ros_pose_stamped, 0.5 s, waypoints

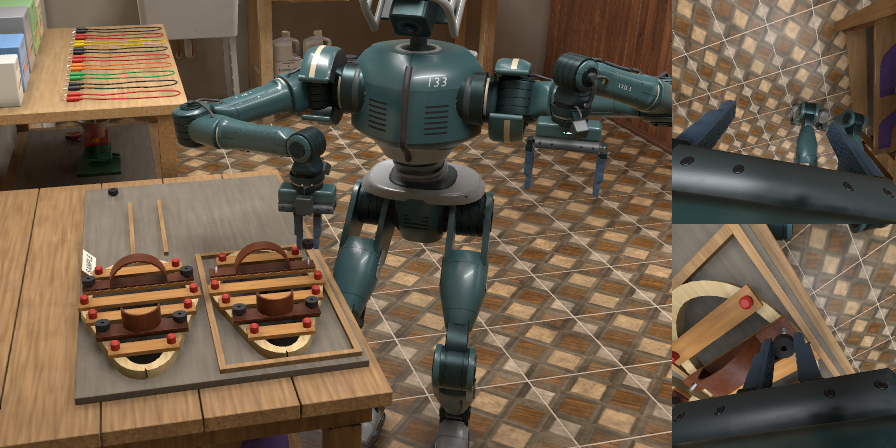R 383 -144 96, 0 1 -100, -13 99 1, 24. L 380 342 274, 0 0 -100, 0 -100 0, 110. Base. Camera 1920 356 855, -88 -25 -41, -28 96 0
right_pose: {position: {x: 0.3834, y: -0.1441, z: 0.0957}, orientation: {x: 0.067, y: -0.998, z: -0.003, w: 0.002}}
right_gripper: {position: 0.0237}
left_pose: {position: {x: 0.3802, y: 0.3424, z: 0.2741}, orientation: {x: 1.000, y: 0.000, z: 0.001, w: 0.001}}
left_gripper: {position: 0.1100}
base: {forward: 0.0000, left: 0.0000, turn_left: 0.000}

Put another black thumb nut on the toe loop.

right_pose: {position: {x: 0.3831, y: -0.1447, z: 0.0823}, orientation: {x: 0.079, y: -0.997, z: -0.006, w: 0.000}}
right_gripper: {position: 0.0005}
left_pose: {position: {x: 0.3800, y: 0.3423, z: 0.2741}, orientation: {x: 1.000, y: 0.000, z: 0.002, w: 0.001}}
base: {forward: 0.0002, left: 0.0001, turn_left: 0.000}
